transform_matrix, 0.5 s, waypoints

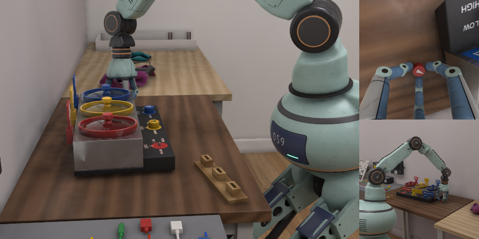R 350 -388 20, 5 13 -99, 92 39 10, 32, tips 0 -24 147, 21 12 147, -21 12 147. Base. Camera 833 955 456, -43 -85 -32, -89 45 0
matrix: -0.398 0.916 0.052 0.350 0.912 0.389 0.130 -0.388 0.099 0.100 -0.990 0.020; gripper: 0.032; thumb: 0.000 -0.024 0.147; index: 0.021 0.012 0.147; middle: -0.021 0.012 0.147
base: 0.000 0.000 0.000

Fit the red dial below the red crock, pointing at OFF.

matrix: -0.398 0.916 0.052 0.350 0.912 0.389 0.130 -0.389 0.099 0.100 -0.990 0.019; gripper: 0.010; thumb: 0.000 -0.019 0.147; index: 0.017 0.009 0.147; middle: -0.016 0.009 0.147
